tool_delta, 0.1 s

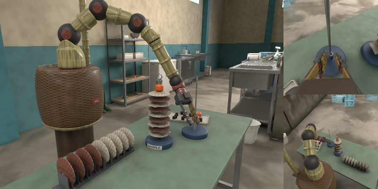R 280 417 1073, 25 71 -66, -93 -1 -37, 30. Base. Camera 490, 0 24 97, 100 2 0

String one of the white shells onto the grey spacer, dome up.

R488505456499499500540 B500500500
